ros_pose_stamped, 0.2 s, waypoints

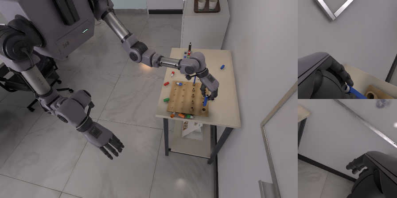R 380 -281 208, 0 0 -100, 100 0 0, 96, tips 15 -12 123, 26 105 124, 5 106 125, -16 106 122, -40 102 103. L 683 201 134, 0 0 -100, -97 24 0, 11, tips 15 -34 124, 22 -60 125, 5 -58 125, -11 -40 59, -27 -38 54. Base. Camera 726 -431 849, -36 52 -77, 88 46 -10
right_pose: {position: {x: 0.3801, y: -0.2809, z: 0.2083}, orientation: {x: 0.708, y: 0.707, z: -0.002, w: 0.001}}
right_gripper: {position: 0.0960}
right_thumb: {thumb_x: 0.0150, thumb_y: -0.0121, thumb_z: 0.1231}
right_index: {index_x: 0.0259, index_y: 0.1054, index_z: 0.1244}
right_middle: {middle_x: 0.0050, middle_y: 0.1063, middle_z: 0.1253}
right_ring: {ring_x: -0.0161, ring_y: 0.1062, ring_z: 0.1217}
right_little: {little_x: -0.0397, little_y: 0.1020, little_z: 0.1032}
left_pose: {position: {x: 0.6832, y: 0.2010, z: 0.1335}, orientation: {x: -0.618, y: 0.786, z: -0.002, w: 0.001}}
left_gripper: {position: 0.0107}
left_thumb: {thumb_x: 0.0147, thumb_y: -0.0336, thumb_z: 0.1238}
left_index: {index_x: 0.0216, index_y: -0.0604, index_z: 0.1253}
left_middle: {middle_x: 0.0050, middle_y: -0.0582, middle_z: 0.1248}
left_ring: {ring_x: -0.0115, ring_y: -0.0401, ring_z: 0.0588}
left_little: {little_x: -0.0272, little_y: -0.0376, little_z: 0.0540}
base: {forward: 0.0000, left: 0.0000, turn_left: 0.000}

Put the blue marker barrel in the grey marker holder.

right_pose: {position: {x: 0.3795, y: -0.2802, z: 0.2079}, orientation: {x: 0.708, y: 0.707, z: -0.002, w: 0.001}}
left_pose: {position: {x: 0.6688, y: 0.2508, z: 0.1375}, orientation: {x: -0.655, y: 0.756, z: 0.001, w: -0.002}}
left_gripper: {position: 0.0000}
left_thumb: {thumb_x: 0.0159, thumb_y: -0.0442, thumb_z: 0.1207}
left_index: {index_x: 0.0206, index_y: -0.0535, index_z: 0.1231}
left_middle: {middle_x: 0.0050, middle_y: -0.0534, middle_z: 0.1229}
left_ring: {ring_x: -0.0114, ring_y: -0.0408, ring_z: 0.0575}
left_little: {little_x: -0.0271, little_y: -0.0383, little_z: 0.0528}
base: {forward: 0.0003, left: -0.0001, turn_left: 0.000}
